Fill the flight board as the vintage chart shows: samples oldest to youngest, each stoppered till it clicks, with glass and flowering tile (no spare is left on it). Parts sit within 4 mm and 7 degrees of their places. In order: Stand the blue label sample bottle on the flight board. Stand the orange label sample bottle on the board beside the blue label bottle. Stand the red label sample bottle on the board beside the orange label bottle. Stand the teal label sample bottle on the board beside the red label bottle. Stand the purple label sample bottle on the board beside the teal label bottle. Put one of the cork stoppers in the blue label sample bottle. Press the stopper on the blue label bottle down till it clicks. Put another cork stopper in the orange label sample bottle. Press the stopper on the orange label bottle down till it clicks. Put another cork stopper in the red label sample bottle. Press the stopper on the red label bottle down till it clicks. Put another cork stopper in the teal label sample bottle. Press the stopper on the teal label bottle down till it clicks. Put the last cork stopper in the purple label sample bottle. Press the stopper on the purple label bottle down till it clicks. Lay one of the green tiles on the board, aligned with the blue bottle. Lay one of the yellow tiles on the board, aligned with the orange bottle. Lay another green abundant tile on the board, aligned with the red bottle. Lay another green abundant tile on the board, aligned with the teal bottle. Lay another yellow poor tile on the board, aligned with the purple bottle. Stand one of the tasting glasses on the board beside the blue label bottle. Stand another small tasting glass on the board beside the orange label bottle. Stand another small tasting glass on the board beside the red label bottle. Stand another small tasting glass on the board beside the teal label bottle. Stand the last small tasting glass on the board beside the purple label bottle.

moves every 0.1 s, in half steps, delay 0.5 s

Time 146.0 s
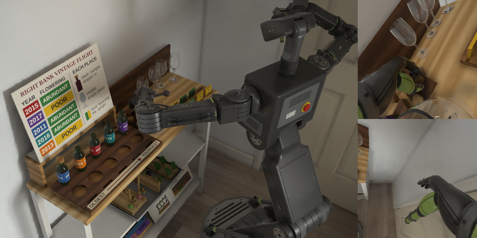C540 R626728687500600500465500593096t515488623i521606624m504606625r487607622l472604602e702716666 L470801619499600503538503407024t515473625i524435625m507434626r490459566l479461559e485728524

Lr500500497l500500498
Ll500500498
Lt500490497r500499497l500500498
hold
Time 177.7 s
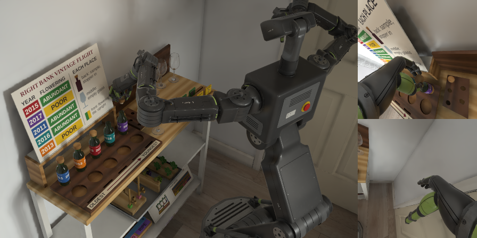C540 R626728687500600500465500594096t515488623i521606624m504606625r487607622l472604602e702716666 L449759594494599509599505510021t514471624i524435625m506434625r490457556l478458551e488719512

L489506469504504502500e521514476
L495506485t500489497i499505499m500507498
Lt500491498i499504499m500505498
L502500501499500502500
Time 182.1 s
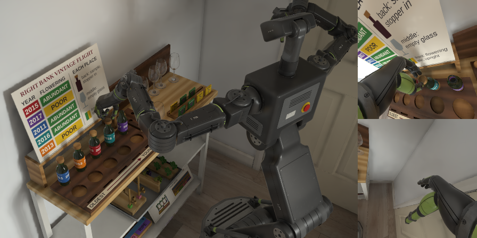C540 R626728686500600500465500594096t515488623i521606624m504606625r487607622l472604602e702717666 L439764572497600501599503486018t515470624i524438625m507438626r490460566l479461560e496723497

L503504499t501490497i499504499m500504499r500500497l501500497
L503508499
L501512498t499508503i501495502m500495502r500500502l500500502
L500514500r500500502
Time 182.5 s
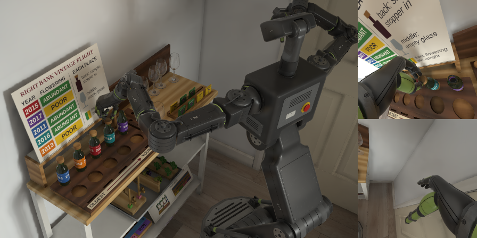C540 R626728686500600500465500594096t515488623i521606624m504606625r487607622l472604602e702717666 L439765572497600501599503486006t516463623i523443624m506443624r490460565l479461559e496723497

L502516501r500500502
L503522499t499509502i501495501r500500501
L503528497t499510502i501494501
L502532496497500497500t499512503
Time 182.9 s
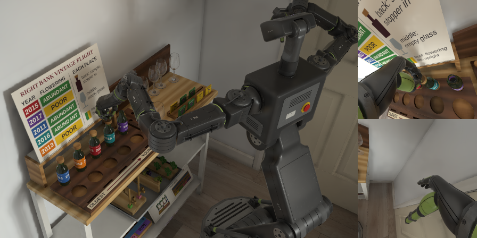C540 R626728686500600500465500594096t515488623i521606624m504606625r487607622l472604602e702717666 L439766572497600501599503486000t516456621i523445624m506446623r490460563l479461556e496723497

L501532498t499513503i501493502m500497502
Lt499515504
L501532498t499517504i502493502
Lt499518504m501497502
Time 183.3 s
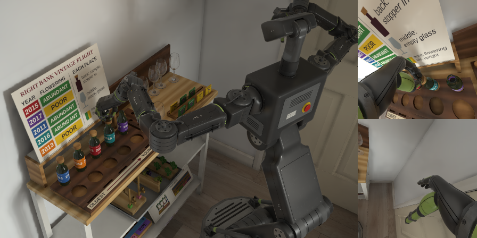C540 R627728686500600500465500593096t515488623i521606624m504606625r487607622l472604602e702717666 L439767572496600502599505486002t516459622i523443624m506441624r490460565l478461559e496723497

Lt499520505i502492503
Lt499521505i502492503m501496503
Lt499522505i501491503
L501526498t499524505m500495503
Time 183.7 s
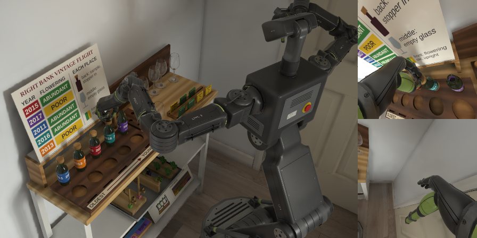C540 R627728686500600500465500593096t515488623i521606624m504606625r487607622l472604602e702717666 L439767572495600502599505486003t515459622i523442624m506441624r490460566l478461559e496723497

L502518496t499524504i499501500
L500510496t499522503i499505499m500497501
L498502495t499512500i499505498m500502498
L496494498t500501500i500503499
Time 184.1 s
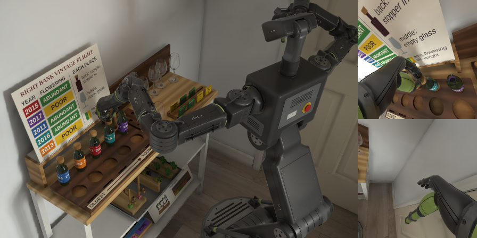C540 R627728686500600500465500594096t515488623i521606624m504606625r487607622l472604602e702717666 L439767572495600502599505486005t515460623i524439626m507441625r490460566l478461559e496723497

L502486501t500494499
L513480501t500490499m500501500
L525478502t501493498i500494500m500494500
L542482513500496500500t501500498i500488500m500489500
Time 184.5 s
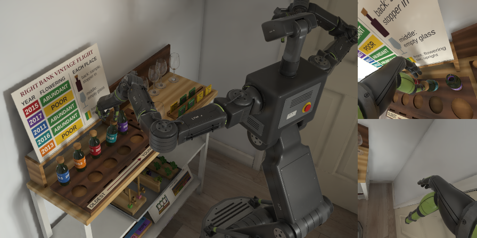C540 R627728686500600500465500594096t515488623i521606624m504606625r487607622l472604602e702717666 L440766572498600501599502486032t514484627i524437626m507437627r490460566l478461559e496723497

L556490528500492500500t500502499
L564498549500486500500m500494500
L563506568500478500500
L552512583498472499500e457478592
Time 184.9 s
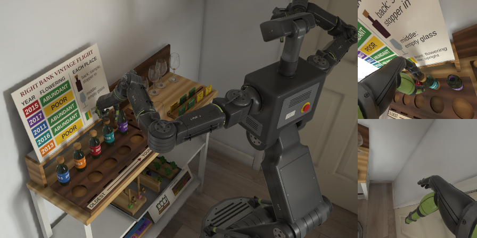C540 R626728686500600500465500593096t515488623i521606624m504606625r487607622l472604602e702717666 L441764572497600501599503486024t514478626i524439626m507439625r490460566l478461559e496723497

L536514589498468499500e456474610
L520516591500464500500
L506524589500464500500
L491534589500470500500
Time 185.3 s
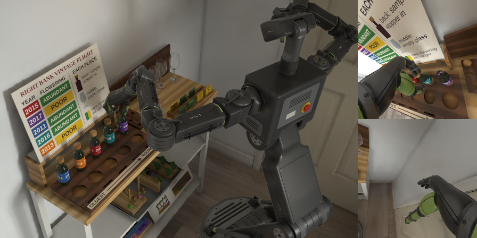C540 R626728686500600500465500594096t515488623i521606624m504606625r487607622l472604602e702717666 L453762580497600501600503495036t515479625i524428626m507428625r490460566l478461559e492722504

L477546581500476500500
L467560568500482500500
L461570551501490503500e505524571
L463572532501494503500e507524551
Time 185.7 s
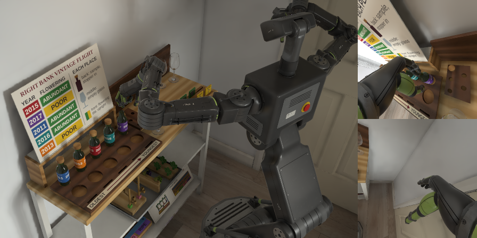C540 R626728687500600500465500594096t515488623i521606624m504606625r487607622l472604602e702717666 L459766599497600500598503519036t515479625i524427626m507428625r490460566l478461559e484718530

L469566517
L479556509
L487542501
L494520498
